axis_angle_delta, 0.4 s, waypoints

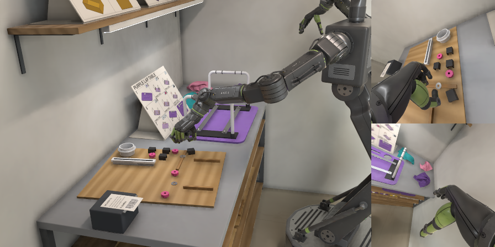R 353 -344 411, -1 0 -100, 100 -1 -1, 96, tips 15 -12 123, 21 106 124, 4 106 125, -13 107 122, -28 104 102. L 485 602 71, 0 0 -100, -54 -84 0, 18, tips 17 -24 106, 17 -71 107, 7 -44 74, -10 -41 66, -22 -39 59. Base. Camera -486 1720 742, 61 -71 -36, -77 -64 -5

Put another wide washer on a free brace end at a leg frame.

right position: 0.0 0.0 0.0; rotation: -0.65 0.76 -0.05 0.1; thumb: 0.0 0.0 0.0; index: 0.0 0.0 0.0; ring: 0.0 0.0 0.0
left position: -0.3 2.0 -3.5; rotation: 0.48 -0.45 0.76 0.7; gripper: 1.8; thumb: 0.0 0.0 0.0; index: 0.0 0.0 0.0; middle: 0.0 0.0 0.0; ring: 0.0 0.0 0.0; little: 0.0 0.0 0.0
base: 0.0 0.0 0.0
